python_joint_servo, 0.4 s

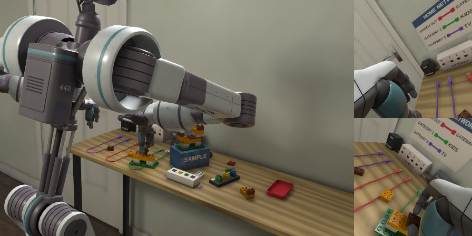R joints 84 20 -104 112 26 -74 89, 543 146 841, -2 1 -100, 95 30 -1, 14, tips 25 34 134, 26 79 135, 9 56 79. L joints -11 75 -5 134 -1 -67 90, 507 454 925, 30 15 -94, -85 -41 -33, 30, tips 21 -33 153, 30 -83 155, 6 -83 155. Torso joints 529. Base. Camera -745 -894 1547, 79 53 -31, 57 -82 5
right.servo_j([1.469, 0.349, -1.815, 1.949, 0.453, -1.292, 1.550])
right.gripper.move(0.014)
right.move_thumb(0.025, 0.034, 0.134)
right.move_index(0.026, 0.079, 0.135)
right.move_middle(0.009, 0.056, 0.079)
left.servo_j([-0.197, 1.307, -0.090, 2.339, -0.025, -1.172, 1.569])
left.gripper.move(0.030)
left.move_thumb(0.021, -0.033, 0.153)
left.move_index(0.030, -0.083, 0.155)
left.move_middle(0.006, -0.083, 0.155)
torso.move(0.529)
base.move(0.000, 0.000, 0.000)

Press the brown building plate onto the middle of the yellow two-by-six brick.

right.servo_j([1.440, 0.377, -1.797, 1.954, 0.431, -1.245, 1.582])
right.gripper.move(0.000)
right.move_thumb(0.025, 0.038, 0.133)
right.move_index(0.027, 0.075, 0.133)
left.servo_j([-0.196, 1.307, -0.091, 2.339, -0.025, -1.173, 1.568])
left.move_thumb(0.021, -0.033, 0.154)
left.move_middle(0.006, -0.084, 0.155)
